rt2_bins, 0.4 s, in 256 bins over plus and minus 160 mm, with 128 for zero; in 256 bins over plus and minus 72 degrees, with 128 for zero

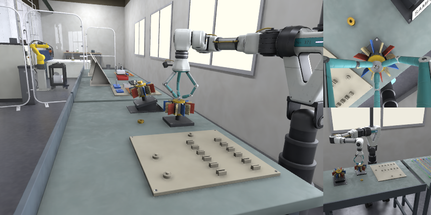R 432 -333 943, 0 0 -100, -99 -17 0, 28, tips 0 -19 166, 18 10 167, -18 10 167. Base. Camera 911 566 1179, -39 -89 -25, -92 39 4

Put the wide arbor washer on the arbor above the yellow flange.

0 128 128 120 128 128 128 236 128 129 127 128 127 129 128 128 128 128 128 128
